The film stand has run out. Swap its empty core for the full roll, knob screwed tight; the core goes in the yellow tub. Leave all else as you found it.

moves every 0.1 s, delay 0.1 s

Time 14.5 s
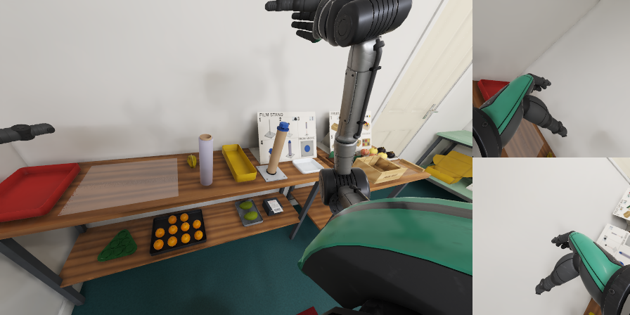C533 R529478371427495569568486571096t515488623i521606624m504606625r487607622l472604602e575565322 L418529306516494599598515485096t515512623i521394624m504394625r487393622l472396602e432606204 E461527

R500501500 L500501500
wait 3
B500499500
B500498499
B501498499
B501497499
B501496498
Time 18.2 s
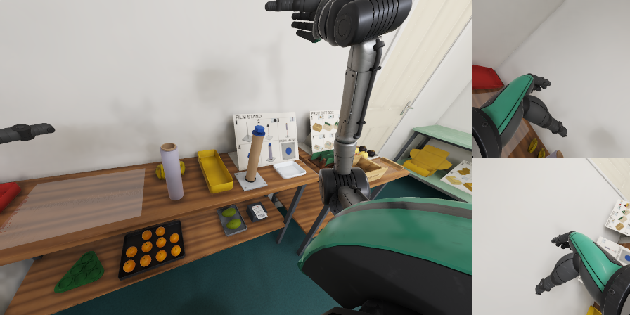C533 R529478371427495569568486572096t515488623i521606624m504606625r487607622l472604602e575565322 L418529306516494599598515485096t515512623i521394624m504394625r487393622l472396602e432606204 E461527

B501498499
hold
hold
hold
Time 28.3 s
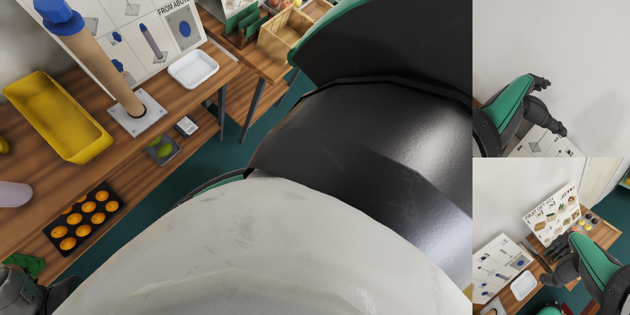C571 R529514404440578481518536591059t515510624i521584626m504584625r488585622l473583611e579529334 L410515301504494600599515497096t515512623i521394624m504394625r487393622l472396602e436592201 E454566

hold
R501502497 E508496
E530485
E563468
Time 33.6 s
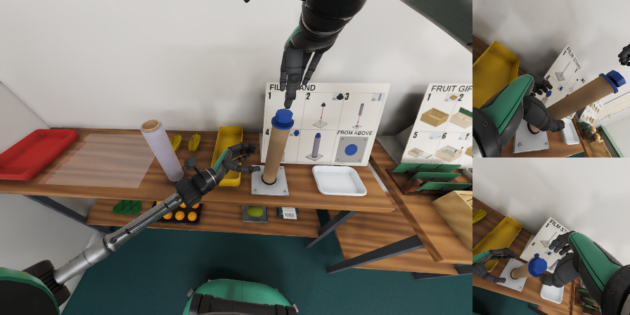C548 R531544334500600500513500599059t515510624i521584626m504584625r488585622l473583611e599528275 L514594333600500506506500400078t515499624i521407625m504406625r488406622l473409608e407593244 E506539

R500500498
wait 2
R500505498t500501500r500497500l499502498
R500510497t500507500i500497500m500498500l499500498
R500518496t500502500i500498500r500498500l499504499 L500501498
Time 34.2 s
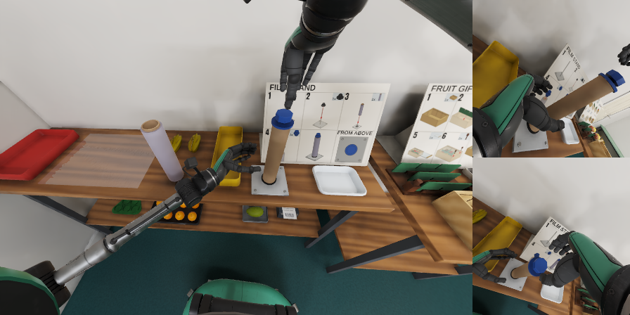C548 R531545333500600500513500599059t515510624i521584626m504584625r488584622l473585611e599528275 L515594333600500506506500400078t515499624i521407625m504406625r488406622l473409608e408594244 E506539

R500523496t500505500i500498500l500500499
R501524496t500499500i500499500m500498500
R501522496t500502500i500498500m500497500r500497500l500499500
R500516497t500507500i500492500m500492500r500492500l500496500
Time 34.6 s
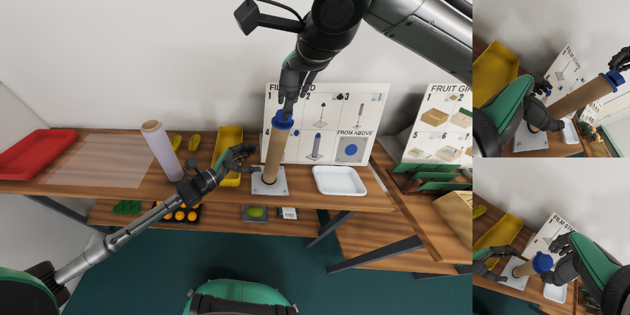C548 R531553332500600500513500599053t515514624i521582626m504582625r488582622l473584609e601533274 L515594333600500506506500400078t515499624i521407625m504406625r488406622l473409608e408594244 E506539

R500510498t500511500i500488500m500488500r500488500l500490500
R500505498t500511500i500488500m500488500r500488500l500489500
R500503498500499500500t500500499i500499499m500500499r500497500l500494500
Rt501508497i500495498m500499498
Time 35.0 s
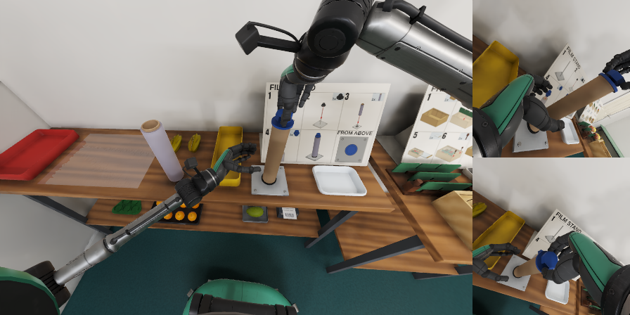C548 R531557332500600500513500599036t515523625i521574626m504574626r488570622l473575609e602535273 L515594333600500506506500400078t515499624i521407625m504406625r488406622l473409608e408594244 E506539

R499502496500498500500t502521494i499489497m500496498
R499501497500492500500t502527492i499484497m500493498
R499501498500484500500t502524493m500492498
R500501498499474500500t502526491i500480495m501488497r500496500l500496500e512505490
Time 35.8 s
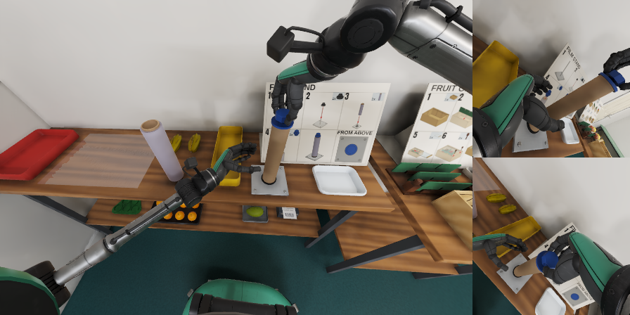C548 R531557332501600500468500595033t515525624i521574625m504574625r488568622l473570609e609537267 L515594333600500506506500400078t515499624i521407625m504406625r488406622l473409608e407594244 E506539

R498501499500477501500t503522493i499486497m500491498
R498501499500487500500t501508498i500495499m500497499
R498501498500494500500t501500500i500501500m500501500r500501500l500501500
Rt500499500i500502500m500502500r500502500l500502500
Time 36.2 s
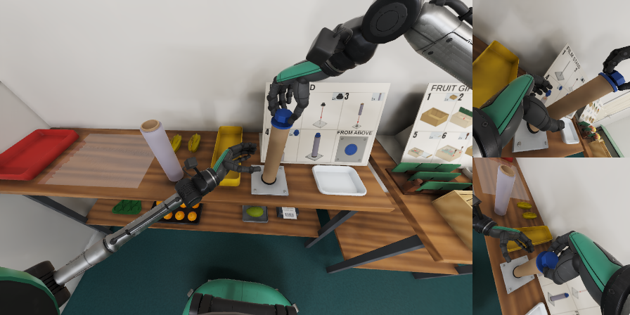C548 R531557332500600500439500579034t514524624i521573625m503574625r488568622l473569609e610539266 L515594333600500506506500400078t515499624i521407625m504406625r488406622l473409608e407594244 E506539

R497501499i500503500m500503500r500503500l500503500
R494501505t500499500i500503500m500503500r500503500l500503500
R491500511500501500500t501494500i500506500m500506500r500507500l500507500
R495500517500502500500t501492500i500506500m500506500r500511500l500511500
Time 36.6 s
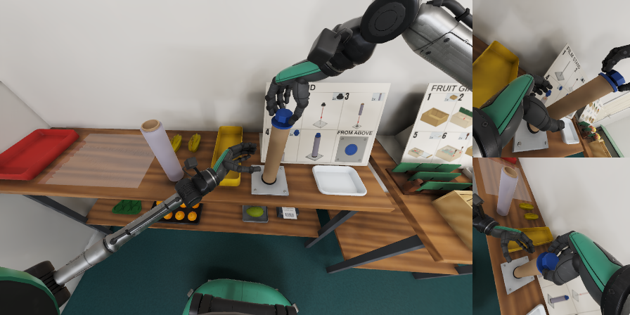C548 R530557333500600500437500578042t514519624i521576625m503577625r488570622l473572609e610540266 L515594333600500506506500400078t515499624i521407625m504406625r488406622l473409608e407594244 E506539

R500501520500504500500t502496499i500503500m501503500r500510500l500510500
R500501521501505500500t500503500e487497512
R495500520501505500500t499509500
R486500516501505501500t500514500
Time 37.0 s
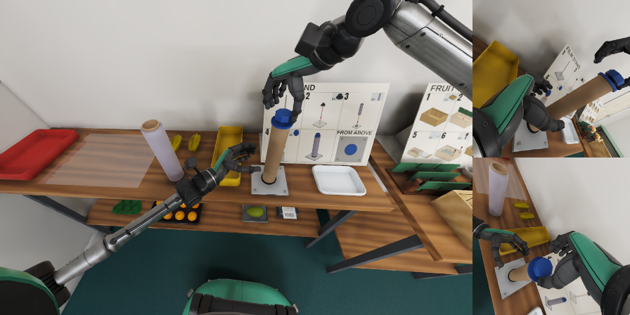C548 R530557340500600500441501581066t515500624i521581625m504582625r488582622l472584609e606539270 L515594333600500507507500400078t515499624i521407625m504406625r488406622l473409608e407594245 E506539

R479501509500505501500t505516500
R477500498501505500500t511516500
R479500488501506500500t515513501
R486501479501506500500t515504501
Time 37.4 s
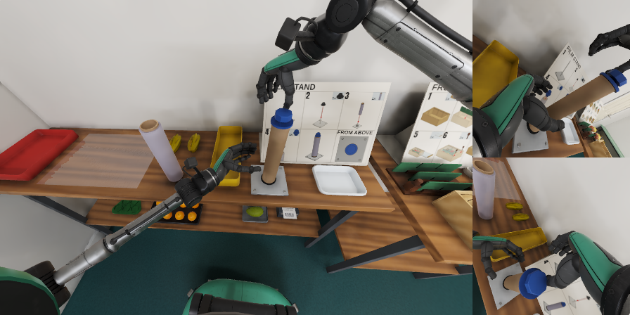C548 R525557344500600500445500584049t504517622i521581625m504582625r488582622l472584609e601537273 L514594332600500507507500400078t515499624i521407625m504406625r488406622l473409608e407593243 E506539

R497501477500506500500t512495502
R509501481500506500500t507493501
R515500487500506501500t500492501
R518500495500505500500t494494500
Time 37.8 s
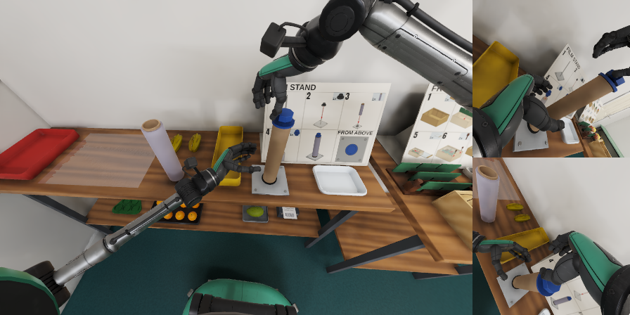C548 R523557337500600500452500588047t522519624i521581625m504582625r488582622l472584609e603537273 L515594333600500506506500400078t515499624i521407625m504406625r488406622l473409608e408594244 E506539

R519500501500505500500t492494500
R518500509500505500500t490496500
R515500516500505500500t489500500
R507500521500504500500t489506500
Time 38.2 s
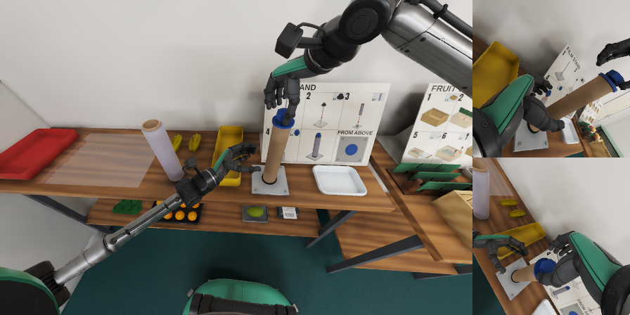C548 R530557337500600500459500591061t521506624i521581625m504582625r488582622l472584609e607538270 L515594333600500506506500400078t515499624i521407625m504406625r488406622l473409608e408594245 E506539

R497500521500504500500t492512500
R486500515501504500500t498515500
R480500507501505500500t504515500e481495515
R479500497501505500500t509512501
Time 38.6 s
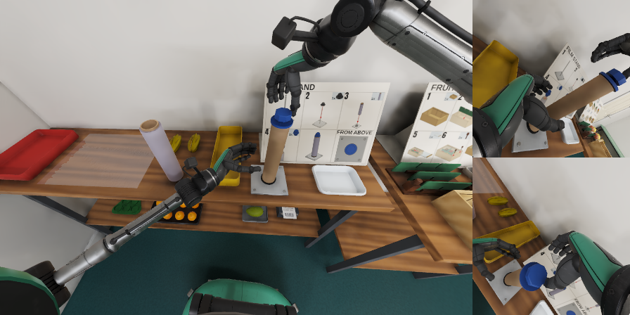C548 R530557344500600500464500593059t502507623i521581625m504582625r488582622l472584609e603537272 L514594333600500507507500400078t515499624i521407625m504406625r488406622l473409608e407594244 E506539

R481500488500505500500t514506502
R488501481500505500500t515497502
R496502478500505500500t511490502
R507502480500506500500t507486502
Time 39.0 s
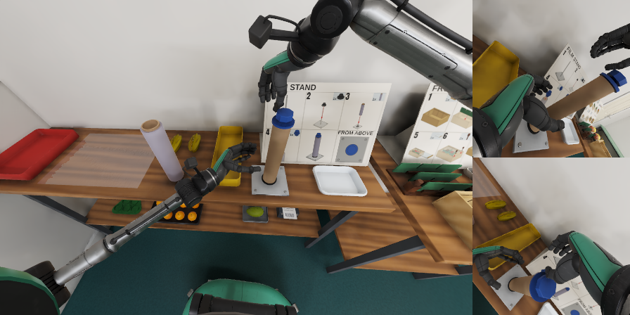C548 R525556342500600500470500595038t513528623i521581625m504582625r488582622l472584609e601535274 L515594333600500506506500400078t515499624i521407625m504406625r488406622l473409608e408593244 E506539

R515501484500505500500t502485501
R520500493500505500500t499488500
R521501501500505500500t495490500
R518500509500505500500t494494500
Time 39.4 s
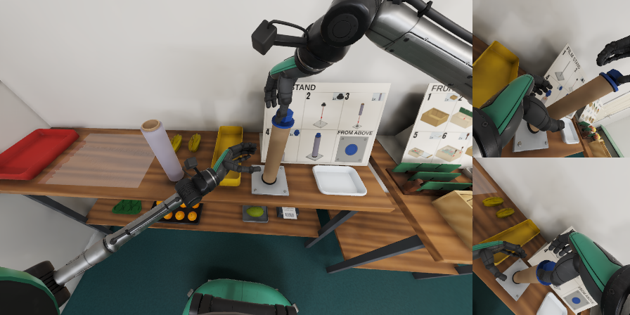C548 R529556337500600500477500597054t524512624i521581625m504582625r488582622l472584609e605536271 L515594333600500506506500400078t515499624i521407625m504406625r488406622l473409608e408594244 E506539

R513500515500504500500t493500500
R505500519500504500500t492506500
R497500520501505500500t492512500
R487501516501505500500t498516500
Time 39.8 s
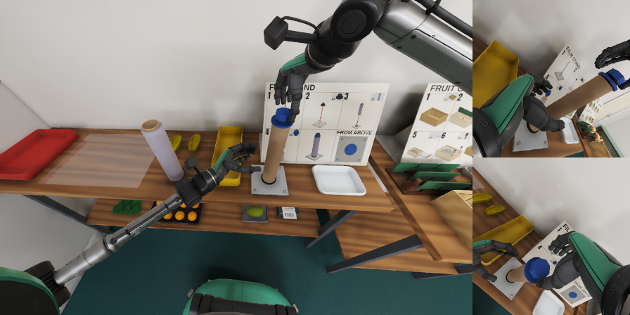C548 R534556341500600499483501599068t514498624i521581625m504582625r488582622l472584609e605536271 L515594333600500506506500400078t515499624i521407625m504406625r488406622l473409608e407594245 E506539

R480500508501505500500t506516501
R477500497500505500500t512514501
R478500488500505500500t517508502
R485502480500505500500t517497502
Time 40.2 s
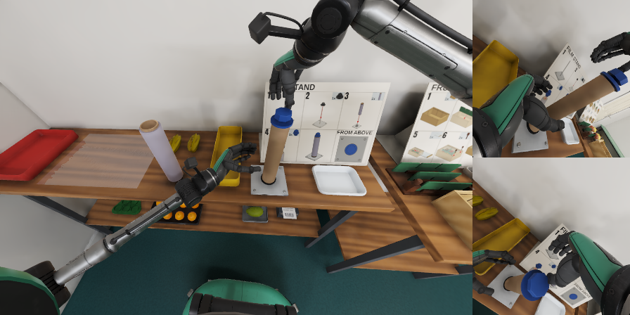C548 R530556345500600500490500599044t502522622i521581625m504582625r488582622l472584609e599535274 L514594333600500507507500400078t515499624i521407625m504406625r488406622l473409608e407593244 E506539

R495502477501506500500t513488502e500499500
R508502479501506500500t506485502
R515500485500505500500t501488501
R519501493499505500500t496492500
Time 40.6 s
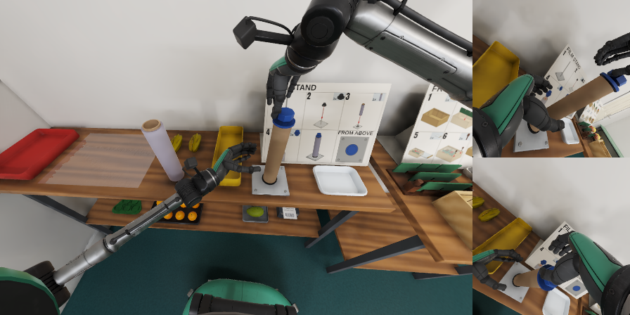C548 R528556339500600501497499600048t523518624i521581625m504582625r488582622l472584609e601534275 L515594333600500506506500400078t515499624i521407625m504406625r488406622l473409608e408594244 E506539

R520501501499505500500t495494500
R518500509500504500500t494498500
R514500515500504500500t493504500
R505500519500505500500t492510501
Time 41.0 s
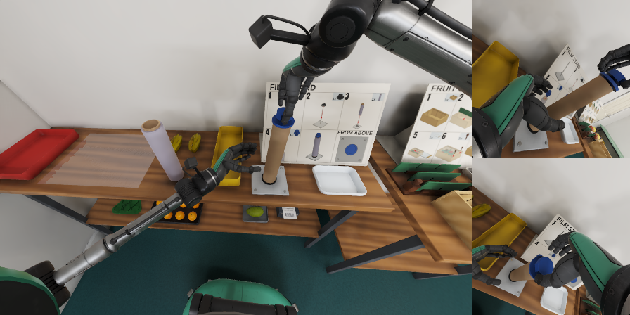C548 R534556338500600500504500600065t523501624i521581625m504582625r488582622l472584609e604534272 L515594333600500506506500400078t515499624i521407625m504406625r488406622l473409608e408594245 E506539

R496501520501505500500t492515500
R486501516501505500500t500517500
R481500509501505500500t508518501
R483500503t513513501
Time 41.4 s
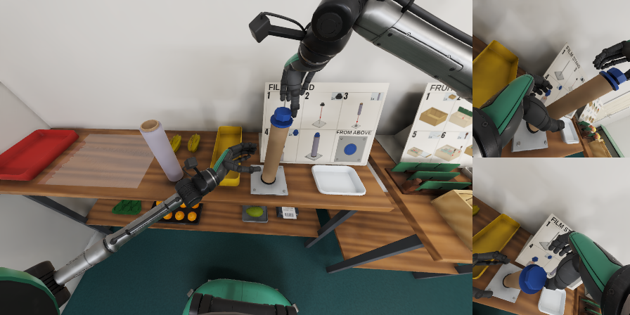C548 R535556345500600500510500599059t501508622i521581625m504582625r488582622l472584609e600534274 L514594333600500507507500400078t515499624i521407625m504406625r488406622l473409608e407594244 E506539

R488501498
Rt512496502
Rt511491502
Rt509488502
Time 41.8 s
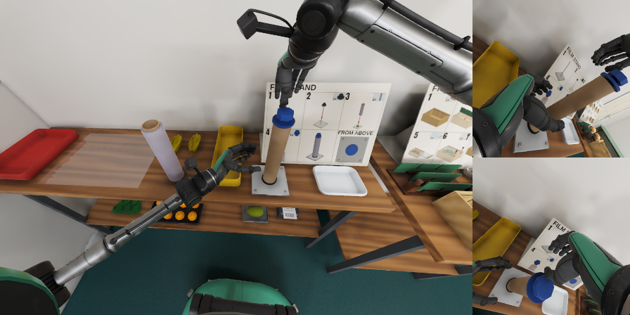C548 R532555346500600500513500599040t513526623i521581625m504582625r488582622l472584609e598533276 L515594333600500506506500400078t515499624i521407625m504406625r488406622l473409608e408594244 E506539

Rt505486501
Rt501484501
Rt498484500
Rt496483500
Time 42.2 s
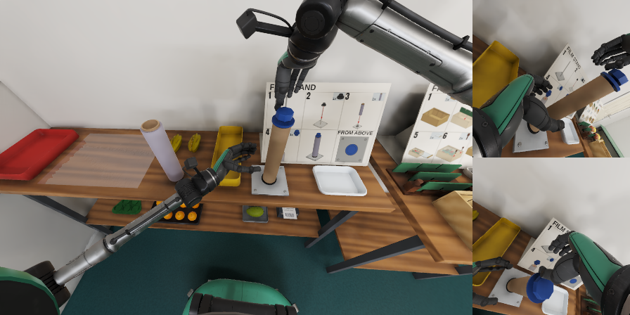C548 R531555346500600501513500599045t524521624i521581625m504582625r488582622l472584609e597533276 L515594333600500506506500400078t515499624i521407625m504406625r488406622l473409608e408594244 E506539

Rt494484500
Rt492484500
Rt488485500
Rt486485499
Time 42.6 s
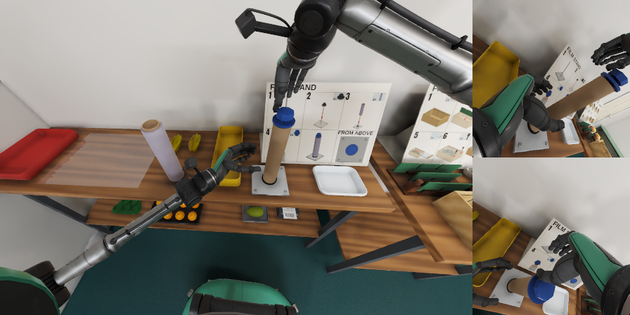C548 R531555346500600501514500599051t526515624i521581625m504582625r488582622l472584609e597533276 L515594333600500506506500400078t515499624i521407625m504406625r488406622l473409608e408593244 E506539

Rt484486499
Rt485486499
Rt484487499
R500502492t482488498
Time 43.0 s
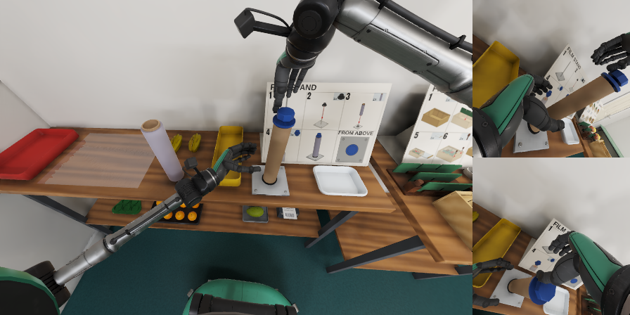C548 R531555346500600500514500599054t525512625i521581625m504582625r488582622l472584609e597533276 L515594333600500506506500400078t515499624i521407625m504406625r488406622l473409608e408593244 E506539

R495503488t481488498
R494503483t479488497
R497502481t479490497
R503501481t481495497
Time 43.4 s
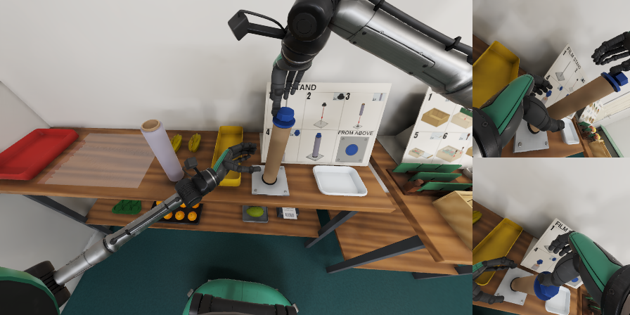C548 R528556343500600500514500599060t518506624i521581625m504582625r488582622l472584609e596533277 L515594333600500506506500400078t515499624i521407625m504406625r488406622l473409608e408593244 E506539

R509501483t485502498e509501494
R513501488t493507499
R515501492499499500500t500508500
R515500498t511508502
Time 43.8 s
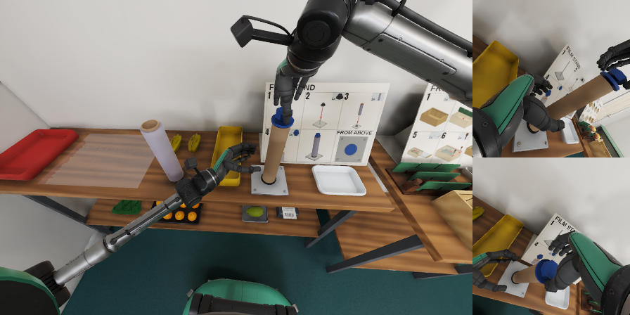C548 R530556337500600501514499599063t500503622i521581625m504582625r488582622l472584609e600533275 L515594333600500506506500400078t515499624i521407625m504406625r488406622l473409608e407594244 E506539

R514500504t513506502
R511500510t511504502
R506500514t507506501
R500500516t507509501
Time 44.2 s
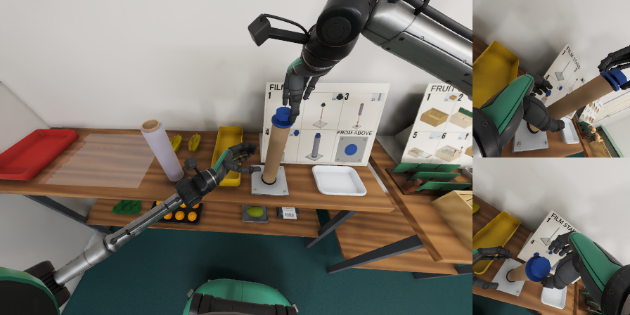C548 R536556339500600500513500599061t511505623i521581625m504582625r488582622l472584609e603534273 L515594333600500506506500400078t515499624i521407625m504406625r488406622l473409608e408594245 E506539

R492500516t508512501
R485500513t511513501
R479500508t515512501
R476501506t517505501
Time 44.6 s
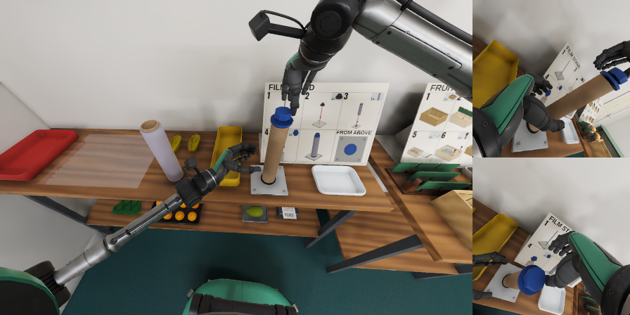C548 R536556345500600500513500599052t506514623i521581625m504582625r488582622l472584609e600534274 L514594333600501507506500400078t515499624i521407625m504406625r488406622l473409608e407594244 E506539

R476502509t515497501
R478502502t508493500
R478501487t496493500e486498508
R484501471t492494500
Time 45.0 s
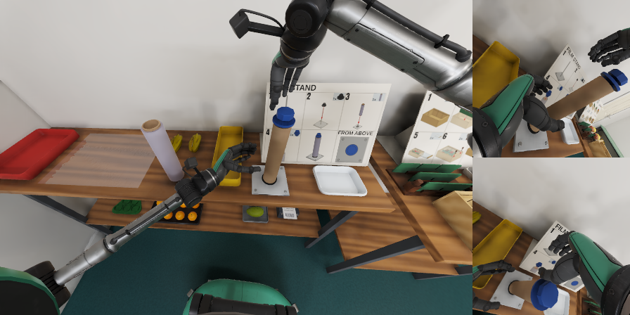C548 R528556348500600499513501599047t524519624i521581625m504582625r488582622l472584609e594533279 L515594333600500507507500400078t515499624i521407625m504406625r488406622l473409608e408594244 E506539

R494500462
R510500464t496498500
R524500472500501500500t498500500r500499500
R524501483t499506500i500494500m500494500r500494500l500495500
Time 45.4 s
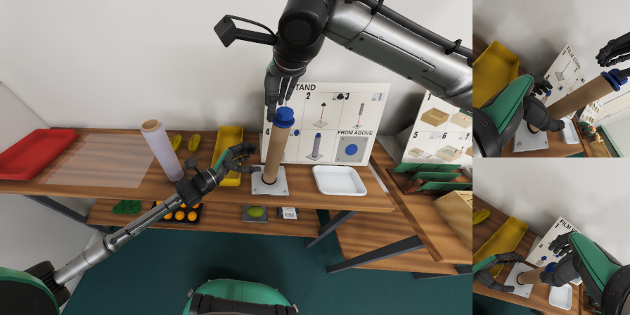C548 R525556336500600501513499599053t516513624i521581625m504582625r488582622l472584609e596533277 L515594333600500506506500400078t515499624i521407625m504406625r488406622l473409608e408593244 E506539

R514501492t500512500i500488500m500489500r500488500l500489500
Rt500512500i500488500m500488500r500488500l500489500
Rt500510500i499501500m500501500r500494500l500490500
Rt500503499i499497499m500499499r500499500l500499500
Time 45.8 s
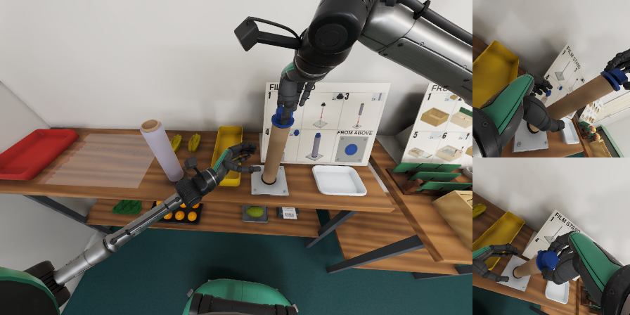C548 R531556332500600501514499599037t515523624i522575626m504575626r488571622l472574610e602534273 L515594333600500506506500400078t515499624i521407625m504406625r488406622l473409608e407593244 E506539

R500501497500499500500t502515496i499491498m500496498
R500500498500497500500t503525491i499482496m500490497
R500498498500493500500i499481495m500490497
R500498498500488500500t502522493i500481496m500488498r500498500l500498500
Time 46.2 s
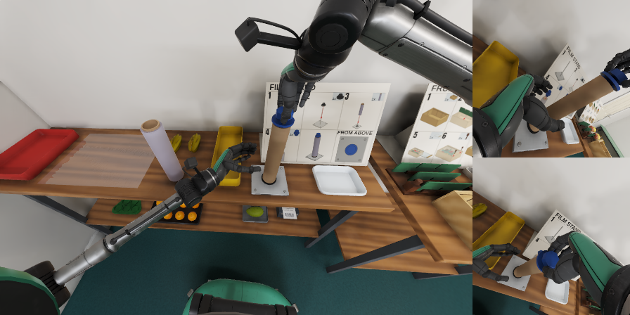C548 R531556332500600501512499599034t515526624i521575625m504576625r487570622l472573610e602534273 L515594333600500506506500400078t515499624i521407625m504406625r488406622l473409608e408594244 E506539

R500498498500484500500t501518495i500483497m501489498r500497500l500496500
R500498498500474500500t501522493i500482496e510504491
R499499498499461500500t501526491i499481496m501489497
R499499498500451500500t502528490i499481495
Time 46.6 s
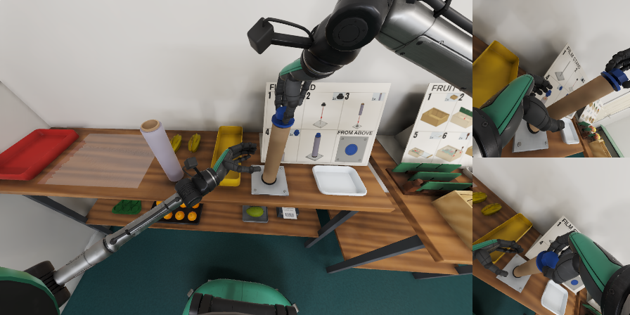C548 R531556332501600500489500599034t516525624i522574625m504575625r488568622l472570610e606535270 L515594333600500506506500400078t515499624i521407625m504406625r488406622l473409608e408593244 E506539

R499499498500448500500t502530490i499480495m500487497r500498500l500498500
R499499498500448500500t503530489
R498499498500449500500
R498499498500448500500
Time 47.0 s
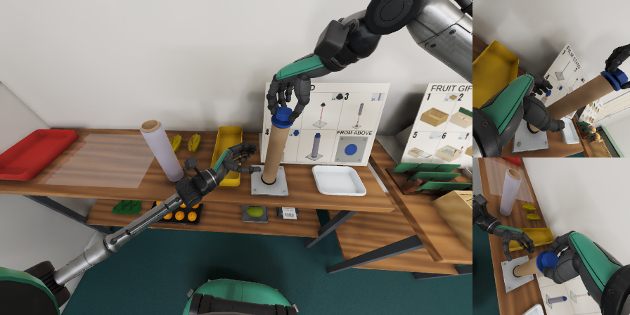C548 R531556332501600500428501569033t514525624i522572625m504574626r488566622l472568610e609539266 L514594333600500506506500400078t515499624i521407625m504406625r488406622l473409608e407594244 E506539

R497499498500448500500
R497499498500448500500
R497499498500448499500e460493530
R496499497500447499500i499484496m501491497
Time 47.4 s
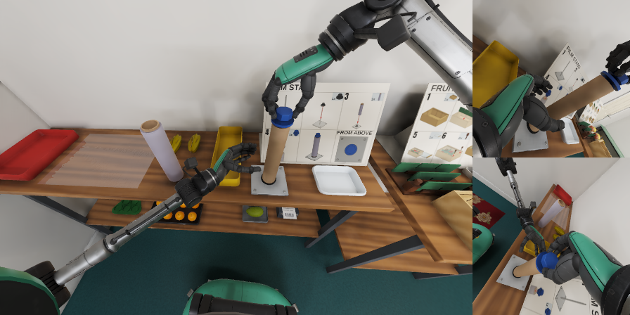C548 R532556332500600500400500505033t515523624i522571625m504572626r488566622l472567610e601542273 L514594333600500507507500400078t515499624i521407625m504406625r488406622l473409608e407594244 E506539

R496499497500447499500e452481528
R496499496500452499500e456473523
R496499496500460498500e462468516
R496500495500465498500t501532489i498485496m500492497e466463511
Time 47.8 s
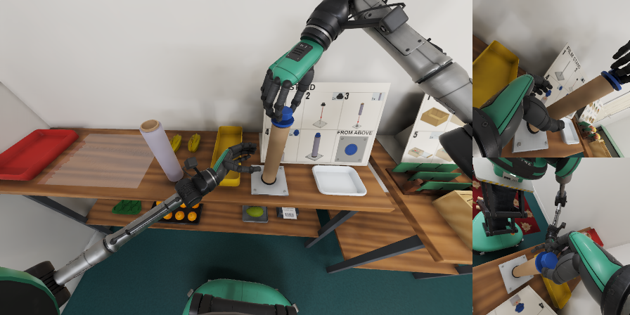C548 R532555332499600500421499439033t516522624i522570626m504571626r488565622l472567610e588535281 L514594333600500507507500400078t515499624i521407625m504406625r488406622l473409608e407594244 E506539

R496499494500469498500e467457508
R496497494500474499500e468455503
R497496495500482499500e471465500
R497496495500491499500e475482503
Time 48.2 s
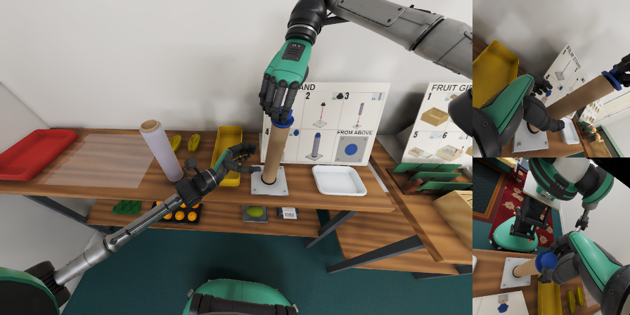C548 R531555332499600500454500411033t516522624i521570625m504571625r488565622l472567610e579519283 L514594333600500506506500400078t515499624i521407625m504406625r488406622l473409608e407594244 E506539

hold
R501500496500499499500t503532488i499483495m501490497
hold
R501501496 Lt500496500i500503500m500502500r500502500l500501501
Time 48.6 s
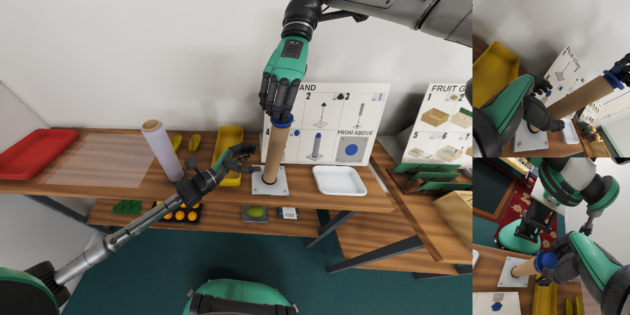C548 R531554332499600500462500408033t514524624i521572626m504573626r488565622l472567610e577513282 L515594333600500506506500400078t515499624i521407625m504406625r488406622l473409608e408594244 E506539

R500497496e486500504 L504501498t500495500i500506500m500505500r500505500
R500491496e483494502 L509502498r500505500
R501480496e477481499 L517503499t500497500i500502500m500501500
R503472496501501500500e472470494 L523505499t500499500i500501500m500502500
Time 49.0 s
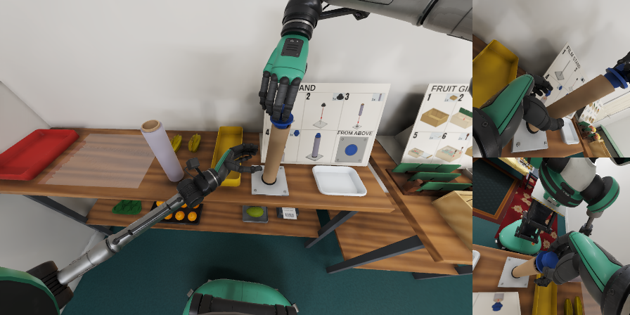C548 R531553332500600500462500407033t514525624i522572626m504574626r488565622l472567610e576511282 L516595333600500506506500400069t515495624i521412625m504411625r488410622l473410609e409595244 E506539

R510474495504504500500e487473490 L527507499r500501500
R518481492508508501500e514485489 L527505500
R526493489510511502500e538500486 L523505499
R531498489512513503500e545505483 L517504499t500497500i500503500m500502500r500502500l500503500
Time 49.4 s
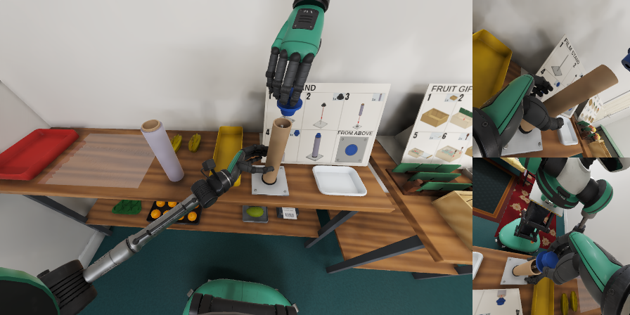C548 R534543331500600505457504410033t514525624i522573626m504574626r488565622l472567610e577498275 L527597333600500506506500400067t515494624i521412625m504412625r488412622l473410609e419599246 E506539

R532499489512514503500e543504479 L508502499t500491500i500509500m500508500r500508500l500509500
R530499488512514503500e540506477 L502501498500500500500t500487500i500513500m500512500r500512500l500513500
R529499487512513503500e538511477 Lt500488500i500512500m500512500r500512500l499512500
R530500488512513503500 Lt500499500i500501500m500501500r500506500l499504500
